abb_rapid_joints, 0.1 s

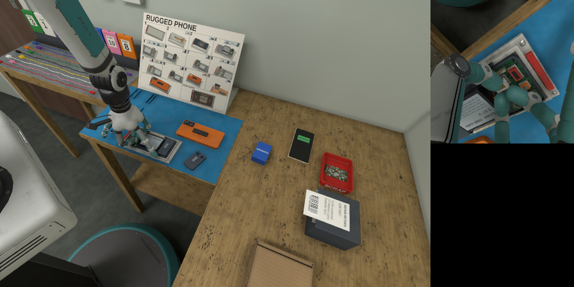R joints -25 34 132 -3 14 6, 393 155 23, 0 -1 -100, 93 38 0, 10, tips 0 -13 133, 103 -33 137, 8 10 133, -8 11 133, -103 -33 138. Torso joints 743. Base. Camera 235 -355 604, 47 40 -79, 69 -72 4
MoveAbsJ [-25.3,34.3,131.6,-3.1,14.3,6.2], vmax, fine, tool0;
g_MoveTo 10.2;
Set_thumb [0.0,-13.0,133.1];
Set_index [103.0,-33.4,137.0];
Set_middle [7.6,10.2,133.4];
Set_ring [-8.2,10.8,133.2];
Set_little [-102.6,-33.4,137.9];
Set_torso [742.7];
Set_base [0.0,0.0,0.0];

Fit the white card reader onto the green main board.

MoveAbsJ [-25.4,34.9,131.6,-3.5,13.5,6.7], vmax, fine, tool0;
g_MoveTo 0.0;
Set_thumb [0.0,-11.5,131.9];
Set_index [103.0,-33.3,137.1];
Set_middle [6.3,7.7,131.5];
Set_ring [-6.8,9.5,131.9];
Set_little [-106.8,-34.9,133.8];
Set_base [0.0,0.1,0.0];
